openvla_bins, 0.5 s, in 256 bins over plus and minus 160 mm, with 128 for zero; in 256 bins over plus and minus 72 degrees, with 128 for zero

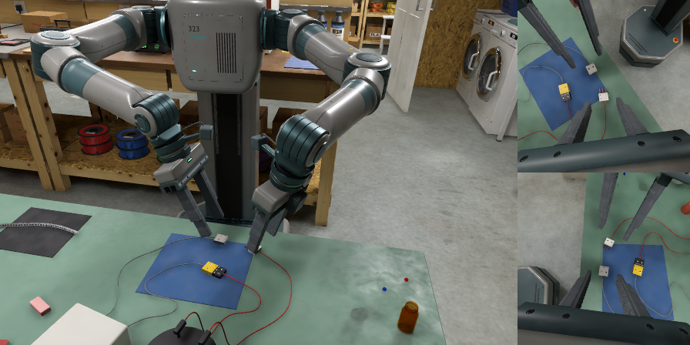R -105 109 847, 38 86 36, -32 48 -82, 56. L 8 135 804, -25 73 64, 61 -40 69, 56. Camera 575, 1 -86 -51

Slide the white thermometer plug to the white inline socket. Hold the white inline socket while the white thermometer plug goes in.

132 138 132 128 128 128 80 125 135 136 128 128 128 80
